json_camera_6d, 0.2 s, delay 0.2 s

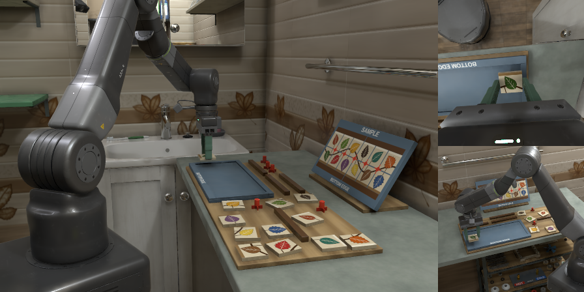R -38 22 1293, 1 98 22, -21 -21 95, 50. Base. Camera 1215, -1 -98 -22
{"arm": {"position": [-0.038, 0.022, 1.293], "rotation": [-0.977, 0.056, -0.204, -0.212, -0.214, 0.954], "gripper": 0.050}, "base": [0.000, 0.000, 0.000]}

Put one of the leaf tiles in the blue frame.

{"arm": {"position": [-0.038, 0.022, 1.291], "rotation": [-0.977, 0.056, -0.203, -0.211, -0.214, 0.954], "gripper": 0.048}, "base": [0.000, 0.000, 0.000]}
